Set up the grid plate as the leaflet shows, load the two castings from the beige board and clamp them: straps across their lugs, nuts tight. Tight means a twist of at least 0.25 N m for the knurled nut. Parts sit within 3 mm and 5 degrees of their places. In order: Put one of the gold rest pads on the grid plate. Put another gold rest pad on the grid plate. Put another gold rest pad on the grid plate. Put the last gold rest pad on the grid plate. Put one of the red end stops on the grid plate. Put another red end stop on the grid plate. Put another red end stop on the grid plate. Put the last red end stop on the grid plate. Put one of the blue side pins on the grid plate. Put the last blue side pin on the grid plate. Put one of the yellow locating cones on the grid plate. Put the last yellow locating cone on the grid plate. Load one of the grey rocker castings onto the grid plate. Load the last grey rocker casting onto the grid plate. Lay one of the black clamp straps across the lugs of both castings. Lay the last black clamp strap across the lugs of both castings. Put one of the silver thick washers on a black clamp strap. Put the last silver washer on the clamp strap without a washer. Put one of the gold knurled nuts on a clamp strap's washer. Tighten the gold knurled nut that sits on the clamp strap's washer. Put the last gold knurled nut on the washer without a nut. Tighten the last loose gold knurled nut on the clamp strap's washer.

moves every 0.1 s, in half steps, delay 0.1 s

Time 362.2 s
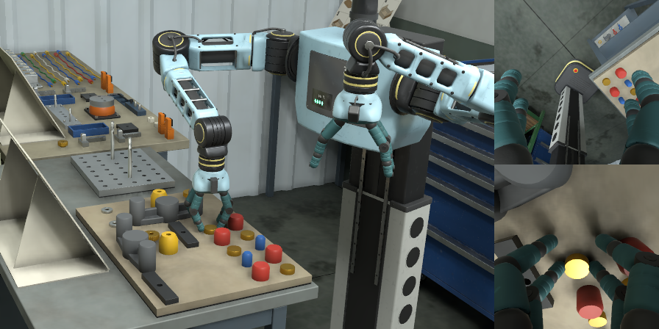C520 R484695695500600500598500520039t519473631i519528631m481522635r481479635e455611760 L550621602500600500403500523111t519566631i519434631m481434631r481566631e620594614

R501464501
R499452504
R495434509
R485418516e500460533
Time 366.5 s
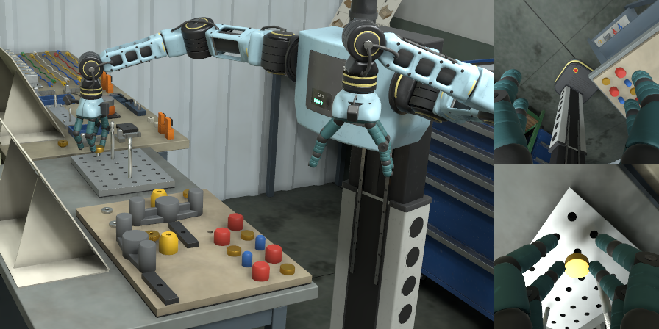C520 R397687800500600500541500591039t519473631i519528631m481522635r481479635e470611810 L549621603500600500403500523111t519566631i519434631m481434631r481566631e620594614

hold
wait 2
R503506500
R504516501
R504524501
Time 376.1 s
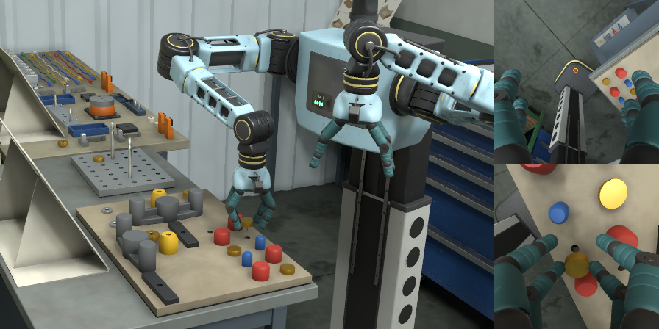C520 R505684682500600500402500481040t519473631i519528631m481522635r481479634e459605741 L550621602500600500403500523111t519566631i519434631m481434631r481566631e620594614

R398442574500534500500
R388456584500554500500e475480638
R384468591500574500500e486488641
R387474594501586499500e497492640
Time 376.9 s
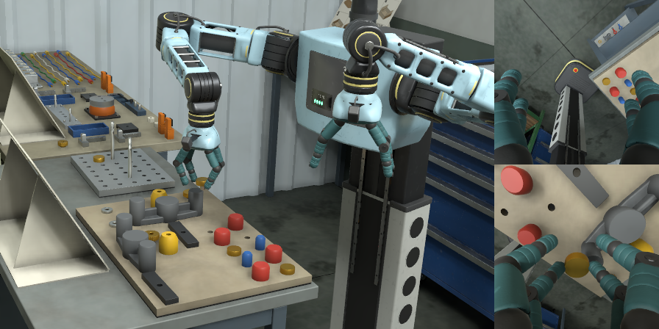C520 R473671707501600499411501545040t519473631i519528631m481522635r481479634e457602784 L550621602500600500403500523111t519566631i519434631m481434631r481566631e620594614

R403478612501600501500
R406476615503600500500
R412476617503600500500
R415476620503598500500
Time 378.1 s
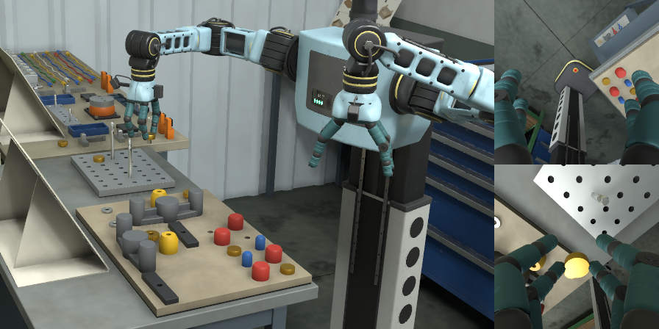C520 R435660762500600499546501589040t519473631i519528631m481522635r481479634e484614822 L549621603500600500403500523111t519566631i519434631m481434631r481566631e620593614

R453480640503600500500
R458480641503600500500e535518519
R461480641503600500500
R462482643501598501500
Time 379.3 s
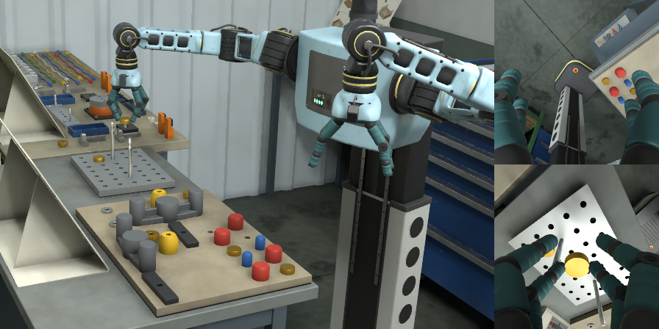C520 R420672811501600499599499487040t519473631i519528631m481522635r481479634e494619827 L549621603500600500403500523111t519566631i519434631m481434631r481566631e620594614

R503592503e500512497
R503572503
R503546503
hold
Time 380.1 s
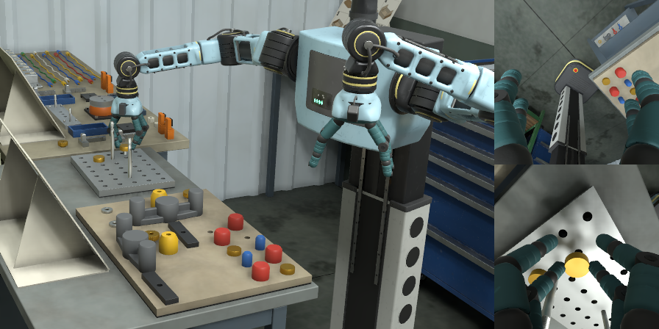C520 R420688812500600500599500486040t519473631i519528631m481522635r481479634e494620827 L549621603500600500403500523111t519566631i519434631m481434631r481566631e620593614

hold
R504498498
R506496497
hold
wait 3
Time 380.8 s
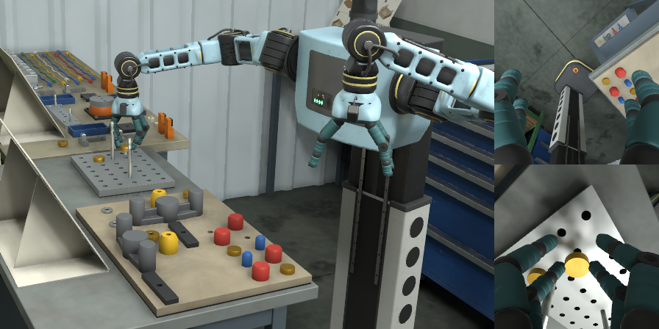C520 R420688812500600500599500485040t519473631i519528631m481522635r481479634e494620827 L549621603500600500403500523111t519566631i519434631m481434631r481566631e620593614

R503500500500500497500
R503502500
R501504501500500494500
R501506501500500494500
R503512503500500494500
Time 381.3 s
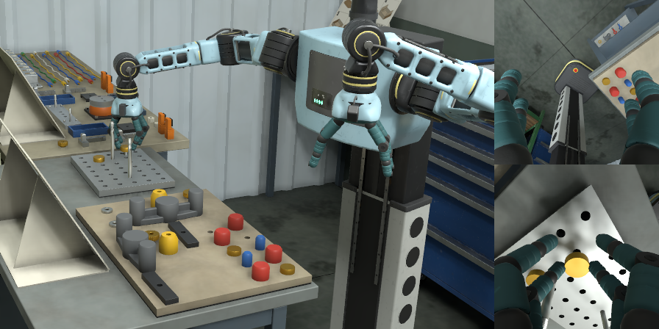C520 R420689812503600500599497485040t519473631i519528631m481522635r481479634e493620826 L549621603500600500403500523111t519566631i519434631m481434631r481566631e620593614

R504520501
R503524503
R503526500
R503518500
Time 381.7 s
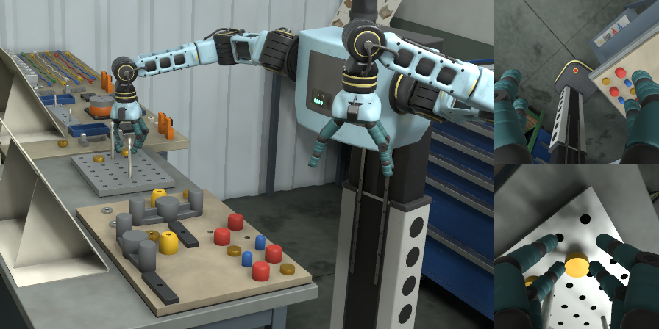C520 R420693812504600500599496485040t519473631i519528631m481522635r481479634e491619826 L549621603500600500403500523111t519566631i519434631m481434631r481566631e620593614

R503510500
hold
hold
hold
Rm500491498r500509498
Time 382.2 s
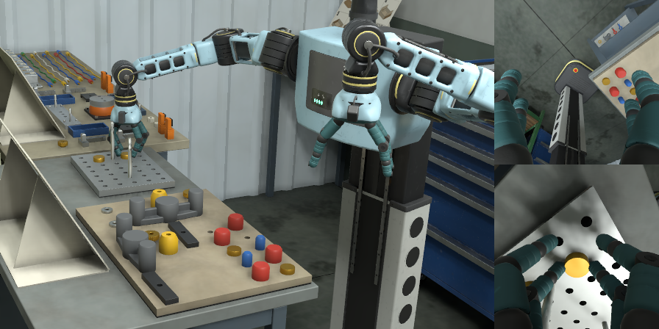C520 R420694812504600500599496485040t519473631i519528631m481522635r481479634e491619826 L549621603500600500403500523111t519566631i519434631m481434631r481566631e620593614

R503498500500498500500m500497499r500503499
Rt500499500i500501500m500501500r500499500
R503494500t500496500i500504500m500503500r500497500
R503478500500500500500t500494500i500506500m500505499r500495499
R503458500500502500500t500498500i500502500m500511497r500489498e506506503
R503428500t500503500i500497500m500507497r500494498
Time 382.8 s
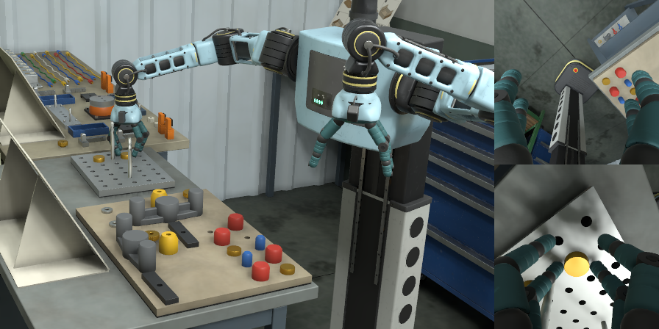C520 R420693812504600500599496486048t519468631i519532631m481526635r481474634e492619826 L549621603500600500403500523111t519566631i519434631m481434631r481566631e620593614

R501400499m500502497r500498498
R503376500i500496500m500498499r500502499
R503362497500498500500m500497499r500502499e503492503
R508358483500496500500e497490500
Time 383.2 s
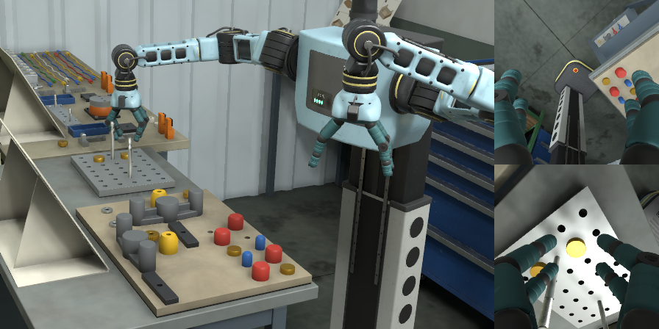C520 R420678812504600499599496485041t519472631i519528632m481530632r481471632e493619827 L549621603500600500403500523111t519566631i519434631m481434631r481566631e620593614

R516366463500492500500r500501499e493486499
R528398430500490500500e489480498
R536438397501486499500
R544476374501484499500m500499500
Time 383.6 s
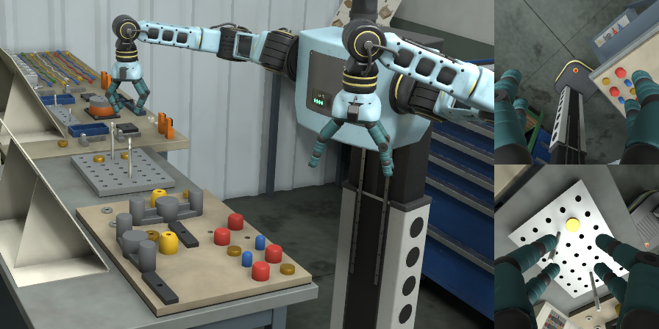C520 R422659805503600500599497489040t519472631i519528632m481528631r481472631e493617827 L549621603500600500403500523111t519566631i519434631m481434631r481566631e620593614

R548500361500482500500
R551516358499482499500
R554522358499484499500e471496484
R556524358497484500500
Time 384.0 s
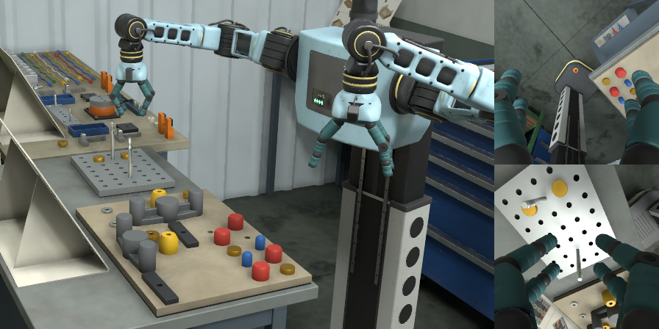C520 R428658787502600501600498497040t519472631i519528632m481528631r481472631e491615826 L549621603500600500403500523111t519566631i519434631m481434631r481566631e620593614

R558524360497484500500
R561524359497482500500
R562526361497482500500
R566526362497482500500
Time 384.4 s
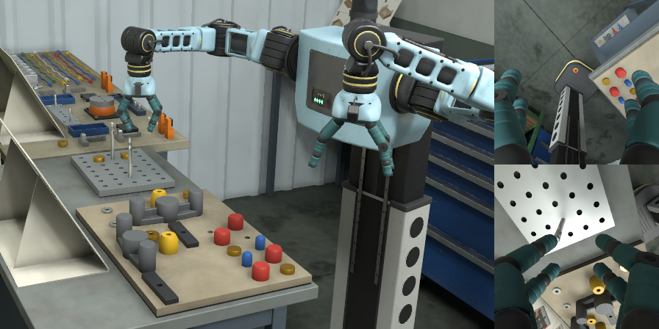C520 R437662763502600501600498507040t519472631i519528632m481528631r481472631e482612821 L549621603500600500403500523111t519566631i519434631m481434631r481566631e620593614

R568526363497484500500
R572526365497484500500
R574526366497484500500
R576526366497482500500
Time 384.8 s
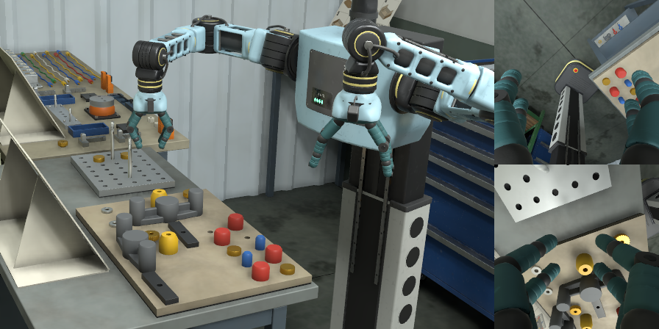C520 R446666742501600501599499516040t519472631i519528632m481528631r481472631e471608811 L549621603500600500403500523111t519566631i519434631m481434631r481566631e620593614

R578528367497482500500
R581528370496482499500e437476386
R582528372496482499500e442480374
R585526374497484500500e451480369
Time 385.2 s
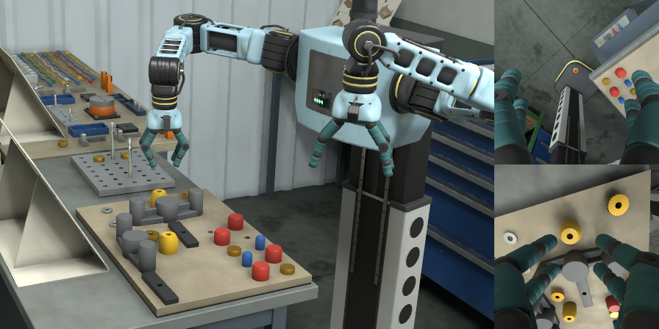C520 R457670721501600501597499525040t519472631i519528632m481528631r481472631e461605794 L549621603500600500403500523111t519566631i519434631m481434631r481566631e620594614

R587526376499484499500e460484358
R590526378497484500500
R592526378497482500500
R594526380497482500500
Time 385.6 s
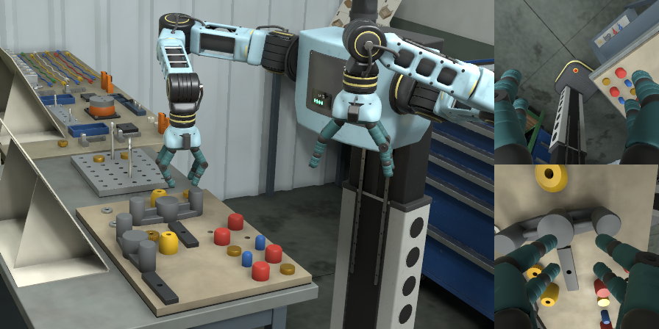C520 R469674702500600501594499533040t519472631i519528632m481528631r481472631e455603772 L549621602500600500403500523111t519566631i519434631m481434631r481566631e620594614

R595528381497484500500
R598528384497486500500
R598528387497488500500
R593532395497490500500
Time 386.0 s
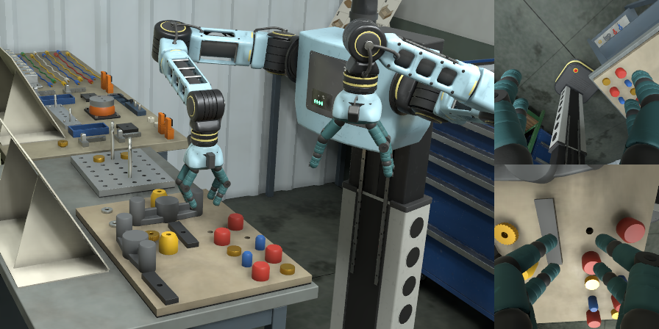C520 R483679683500600501591500541040t519472631i519528632m481528631r481472631e457605749 L550621602500600500403500523111t519566631i519434631m481434631r481566631e620594614

R583536408
R562540434
R540540461
R521530481
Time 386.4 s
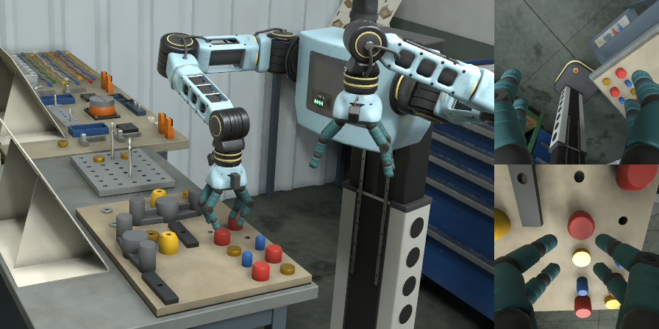C520 R494683670500600501590500544040t519472631i519528632m481528631r481472631e461608736 L550621602500600500403500523111t519566631i519434631m481434631r481566631e620594614

hold
hold
hold
hold
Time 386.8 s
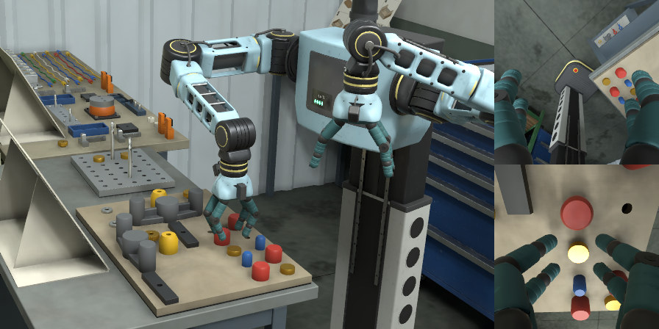C520 R496687668500600500590500544040t519472631i519528632m481528631r481472631e463610733 L550621602500600500403500523111t519566631i519434631m481434631r481566631e620594614

hold
R500500503
hold
R499500504
R497500506
hold
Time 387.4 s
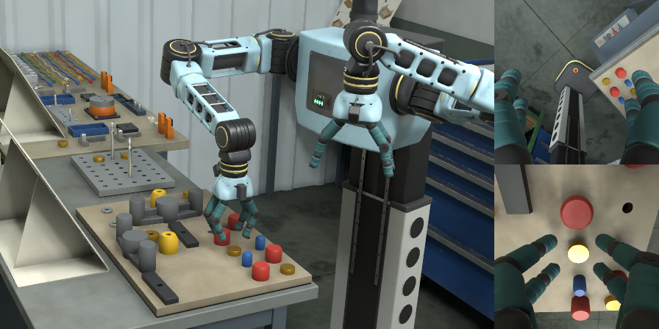C520 R496687668500600500590500544040t519472631i519528632m481528631r481472631e463610733 L550621602500600500403500523111t519566631i519434631m481434631r481566631e620594614

hold
R499500504
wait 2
R503516506e501504499
R504534507e504510493
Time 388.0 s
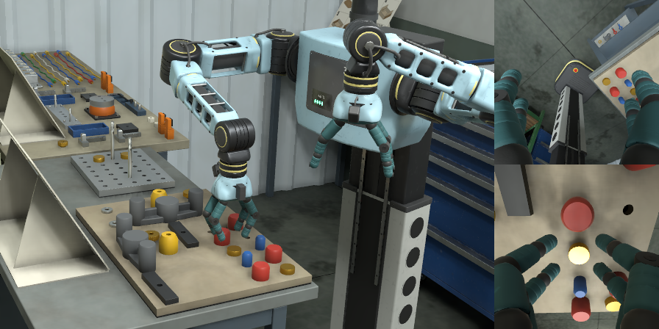C520 R496687668500600500590500544040t519472631i519528632m481528631r481472631e463610733 L550621602500600500403500523111t519566631i519434631m481434631r481566631e620594614

R504546507
R504544504
R502530504
hold
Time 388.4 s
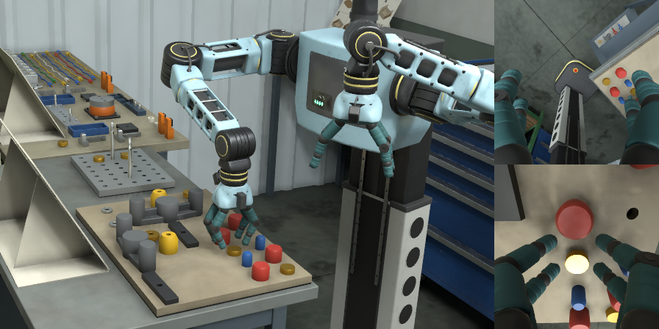C520 R497694668500600501590500544040t519472631i519528632m481528631r481472631e464613732 L550621602500600500403500523111t519566631i519434631m481434631r481566631e620594614

R500506503
R500502503
hold
hold
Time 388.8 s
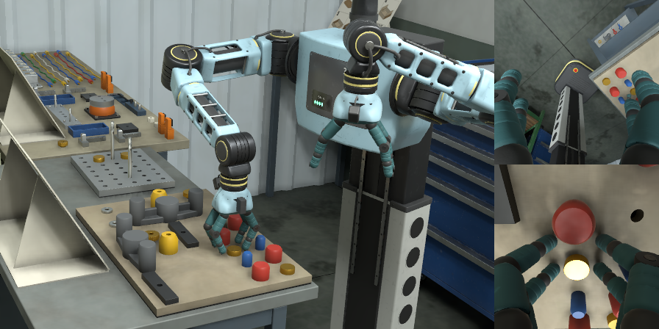C520 R497695668500600500590500544040t519472631i519528632m481528631r481472631e464613732 L550621602500600500403500523111t519566631i519434631m481434631r481566631e620594614

Rm500490501r500509502
Rm500491502r500507502
Rm500491501r500508502
Rm500490500r500510500
Rm500488499r500511500
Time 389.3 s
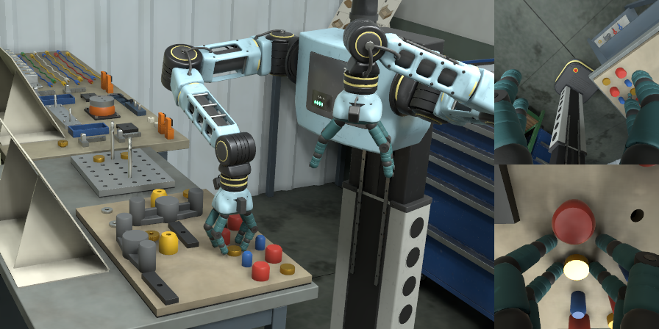C520 R497695668500600500590500544040t519472631i519528632m481522633r481477633e464613732 L550621602500600500403500523111t519566631i519434631m481434631r481566631e620594614

Rm500488498r500513498
hold
Rm500488497
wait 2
R500490503
R500476503
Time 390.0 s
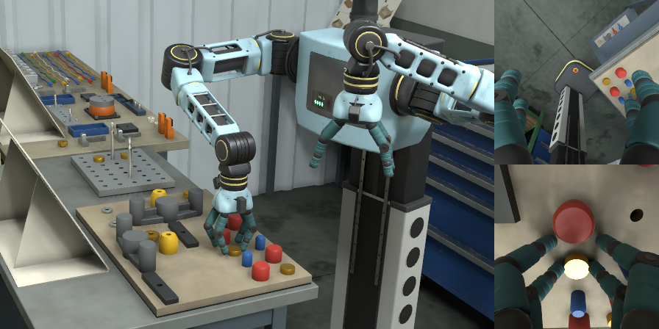C520 R497695668500600500590500544040t519472631i519528632m481521634r481478635e464613732 L550621602500600500403500523111t519566631i519434631m481434631r481566631e620594614

R500464503
R497452506
R488442519
R471434536500498500500
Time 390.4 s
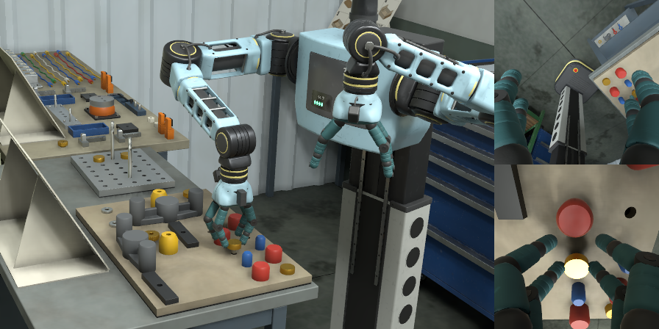C520 R496689669500600500590500544040t519472631i519528632m481521635r481478635e463610734 L550621602500600500403500523111t519566631i519434631m481434631r481566631e620594614

R450436562500496500500
R429442584500492500500
R415452602501486499500
R407458610501482499500
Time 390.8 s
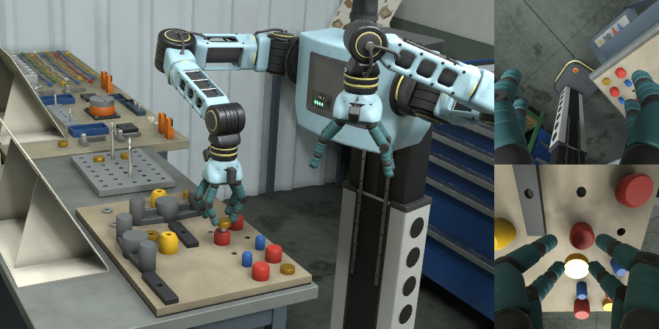C520 R487679679500600499588501547040t519472631i519528632m481521635r481478635e457605748 L550621602500600500403500523111t519566631i519434631m481434631r481566631e620594614

R405464616501478499500e480484641
R405464616500476500500e492486643
R405466616501476501500e503490640
R405466616501476501500e514496637
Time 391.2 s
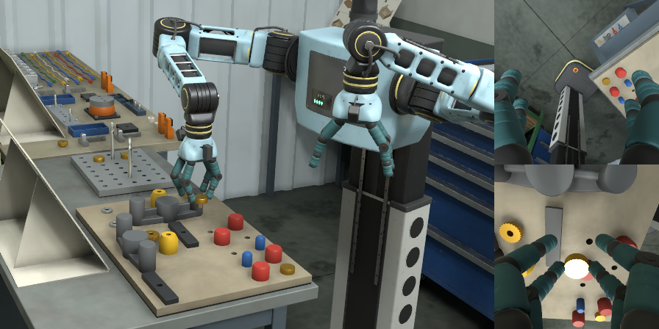C520 R472674697500600499582501558040t519472631i519528632m481521635r481478635e455603770 L550621602500600500403500523111t519566631i519434631m481434631r481566631e620593614

R405468616503476500500e524500632
R405466616503474500500
R405466616503474500500
R405466616501474501500
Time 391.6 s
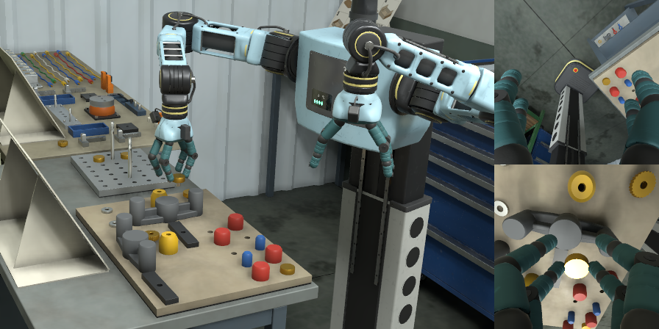C520 R458669714500600499573500568040t519472631i519528632m481521635r481478635e460603791 L549621603500600500403500523111t519566631i519434631m481434631r481566631e620594614

R405466616501476501500
R403466618501476501500
R403466618501476501500
R403468618503474500500
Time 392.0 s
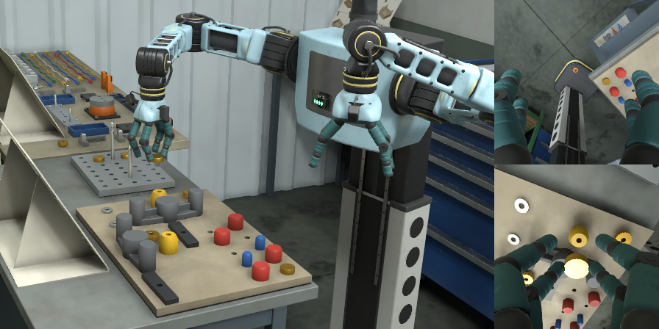C520 R443664732500600499564501577040t519472631i519528632m481521635r481478635e467607805 L549621603500600500403500523111t519566631i519434631m481434631r481566631e620594614

R405466616503474500500
R405468616503474500500
R405468616501476501500
R406478615501476501500
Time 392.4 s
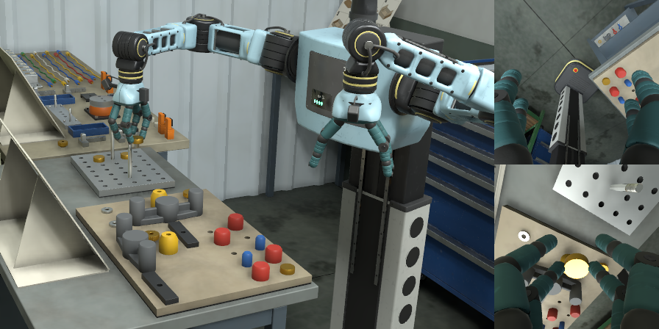C520 R428659750501600499553500585040t519472631i519528632m481521635r481478635e472609812 L549621603500600500403500523111t519566631i519434631m481434631r481566631e620594614

R413508607501476501500
R422546594501478501500
R445590567501484501500
R467618541
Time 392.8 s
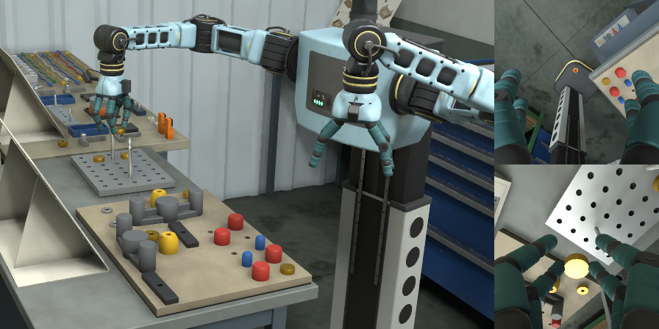C520 R415663764501600499542500591040t519472631i519528632m481521635r481478635e474610814 L549621603500600500403500523111t519566631i519434631m481434631r481566631e620594614

R486628520502494504500
R496622510
R503602506500498503500
R504578504
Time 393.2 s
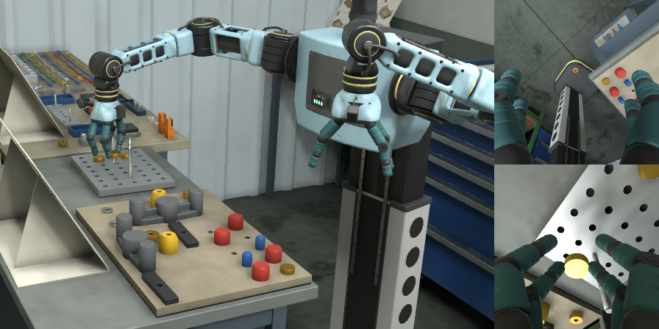C520 R413682767501600500540500592040t519472631i519528632m481521635r481478635e473611812 L549621603500600500403500523111t519566631i519434631m481434631r481566631e620594614

R503548503
hold
hold
hold
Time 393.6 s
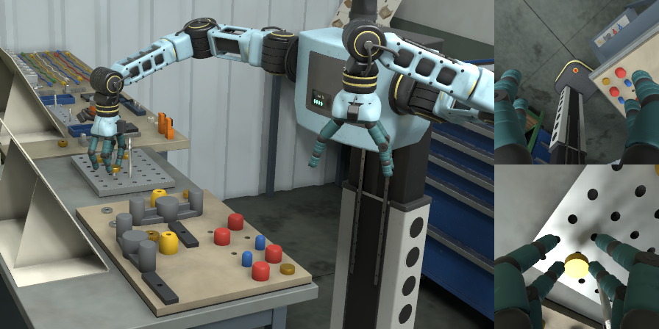C520 R413688767500600500540500592040t519472631i519528632m481521635r481478635e472611811 L549621603500600500403500523111t519566631i519434631m481434631r481566631e620594614

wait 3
R504498498
R506496497
hold
hold
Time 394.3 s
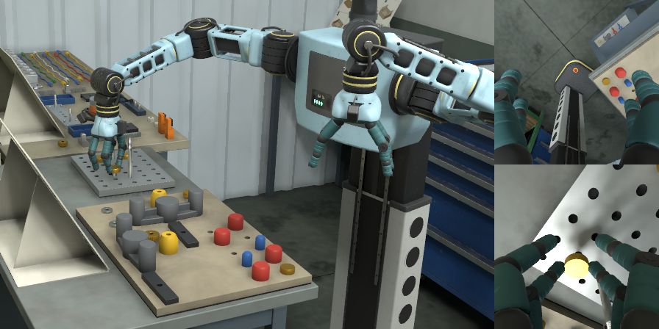C520 R414688767500600500540500592040t519472631i519528632m481521635r481478635e472611812 L549621603500600500403500523111t519566631i519434631m481434631r481566631e620594614

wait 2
R501500501
R503502503
R503504503
R506506503
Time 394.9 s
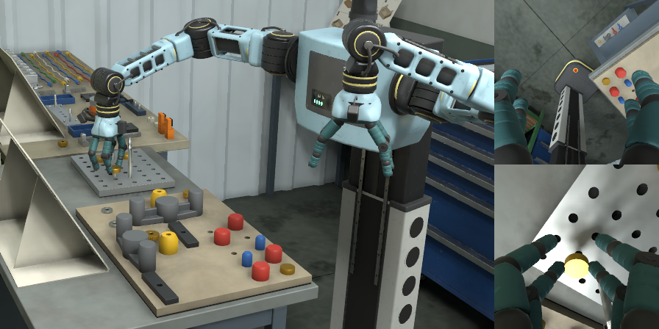C520 R414689767500600500540500592040t519472631i519528632m481521635r481478635e472611812 L549621603500600500403500523111t519566631i519434631m481434631r481566631e620594614

R506512503
R504518501
R504524501
R503526503
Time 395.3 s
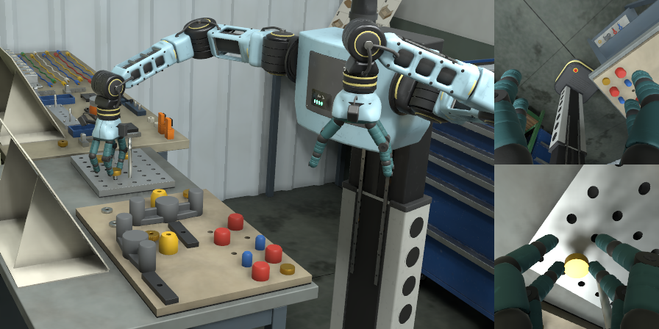C520 R414691767500600500540500592040t519472631i519528632m481521635r481478635e472611811 L549621603500600500403500523111t519566631i519434631m481434631r481566631e620594614

R501520501
R501512501
hold
R503500500
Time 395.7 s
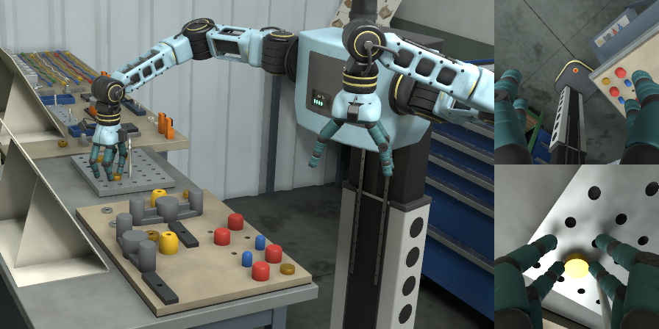C520 R414694767500600500540500592040t519472631i519528632m481521635r481478635e471612811 L549621603500600500403500523111t519566631i519434631m481434631r481566631e620594614

hold
hold
Rm500494499r500506499
R503498500500498500500m500499500r500499500
Rt500498500i500502500m500502500r500498500
